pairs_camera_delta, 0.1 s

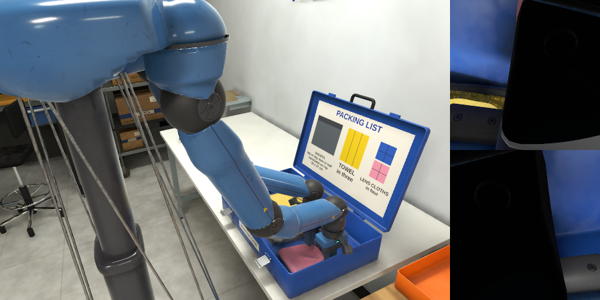R 355 379 1057, 7 90 43, 92 -23 33, 2. L 312 337 1148, 7 90 44, -91 23 -33, 2. Base. Camera 850, -7 -90 -43

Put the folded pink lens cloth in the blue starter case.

R: position x=+3 y=+1 z=+2 rotation rx=-0.1 ry=-0.1 rz=+0.3 grip=+2 | L: position x=+2 y=+3 z=+2 rotation rx=-0.2 ry=+0.1 rz=-0.1 grip=+2 | base forward=+0 left=+0 turn_left=+0.0
